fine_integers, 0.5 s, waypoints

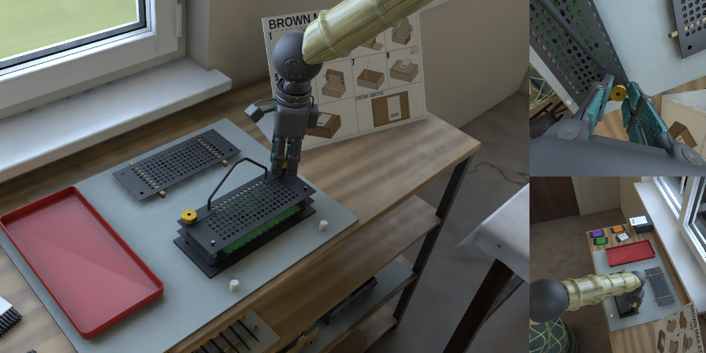R 678 -349 94, -1 -1 -100, 58 -82 0, 26. Base. Camera 283 406 798, 37 -65 -66, -82 -57 9
67789,-34896,9350,29870,9467,-162,2604,0,0,0

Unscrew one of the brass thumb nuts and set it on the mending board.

67914,-34751,9314,20580,23802,28,1355,-3,0,3
